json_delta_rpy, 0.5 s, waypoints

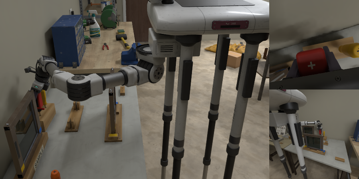R 838 -114 180, 43 -4 -90, -9 -100 0, 42. Base. Camera 365 1150 852, -4 -89 -45, -100 5 -1

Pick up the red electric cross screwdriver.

{"arm": {"position": {"x": -24.6, "y": -10.3, "z": 92.1}, "rotation": {"roll": 0.3, "pitch": 0.9, "yaw": -4.0}, "grip": 0.29}, "base": {"forward": 0.1, "left": 0.0, "turn_left": 0.0}}
